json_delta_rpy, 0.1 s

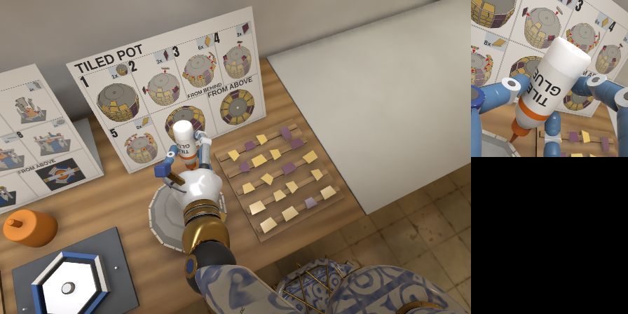R 604 273 194, 92 -22 -33, -23 -97 2, 44, tips 0 -30 147, 25 18 145, -23 18 145. Base. Camera 354 324 713, 34 -22 -91, -44 -89 5

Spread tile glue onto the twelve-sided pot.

{"arm": {"position": {"x": -0.2, "y": 0.2, "z": -0.3}, "grip": 0.21}}
